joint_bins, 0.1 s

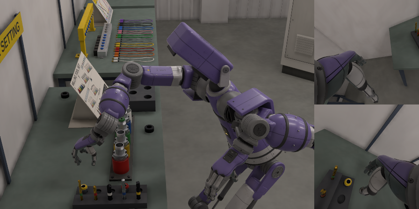R joints 131 18 -113 77 68 -77 101, 652 -100 146, 0 1 -100, 80 -60 -1, 46, tips 15 16 125, 24 77 126, 6 77 126, -10 41 66. L joints 103 117 -47 128 98 -74 27, 335 429 322, 0 0 -100, -99 -17 0, 96, tips 15 12 123, 21 -106 124, 4 -106 125, -13 -107 122. Torso joints 385. Base. Camera 923 1281 1217, -34 -79 -50, -91 40 -1

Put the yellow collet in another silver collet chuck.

119 115 128 107 128 125 133 123 128 128 128 128 128 128 128 128 128 128 128 128 128 128 128 128 128 128 128 255 128 128 128 128 128 128 128 128 128 128 128 128 128 128 128 128
